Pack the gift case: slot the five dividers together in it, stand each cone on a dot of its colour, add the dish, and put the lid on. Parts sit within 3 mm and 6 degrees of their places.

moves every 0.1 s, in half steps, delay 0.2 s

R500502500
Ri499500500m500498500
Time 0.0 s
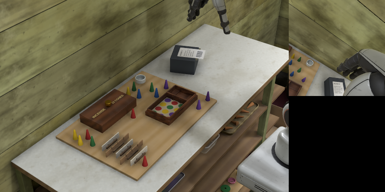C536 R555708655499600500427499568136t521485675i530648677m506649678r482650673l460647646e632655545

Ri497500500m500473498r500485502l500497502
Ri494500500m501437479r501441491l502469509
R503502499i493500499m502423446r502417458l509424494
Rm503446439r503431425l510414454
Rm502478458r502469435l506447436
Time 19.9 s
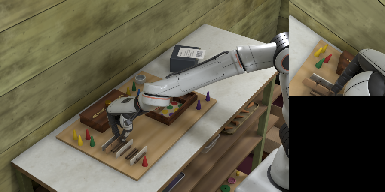C536 R474776579494600506426491567000t521557677i523577678m509561596r486557586l470557577e605684557

R568484577504500498500m500501497r499502498l500501498
R573496580
R577500580504500498500
R578502579502500497500m500501499r500502499
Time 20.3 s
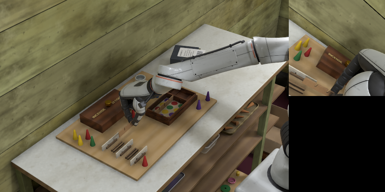C536 R488771595495600507426491567000t521557677i523577678m509562592r486559582l469558575e618682558

R579502577502500497500
R582502574504500498500
R583500572504500498500
R576500563504500498500
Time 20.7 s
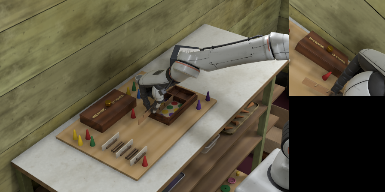C536 R505771613496600509425491566000t521557677i523577678m509563591r486560582l469558574e629681556

R569502556
R552502541502500497500
R537502528
R518502513
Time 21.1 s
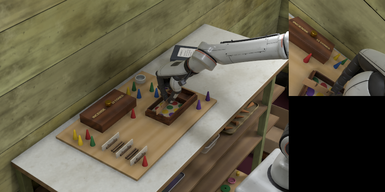C536 R521771626497599510425491566000t521557677i523577678m509563591r486560582l469558574e636682551

hold
hold
R500502500503502499500
hold
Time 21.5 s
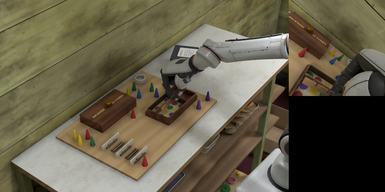C536 R522771627497599510425491566000t521557677i523577678m509563591r486560582l469558574e637682550

hold
R504506498502504501500
R505510496504506500500
R502510497
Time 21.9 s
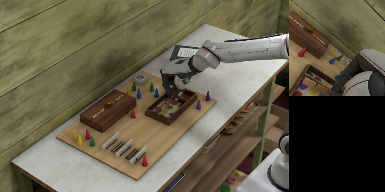C536 R522771627498599512426490567000t521557677i523577678m509563591r486560582l469558574e637682550

R499508497503502499500
R500510500
R500510500501500498500
R503506499501498498500
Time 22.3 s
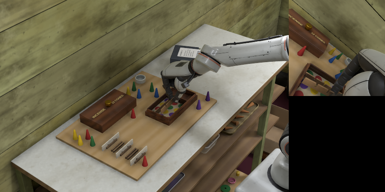C536 R522773626498599514428489568000t521557677i523577678m509563591r486560582l469558574e637682551

R503504499500496500500
R503502499
R504502498500496500500
R502502497500496500500
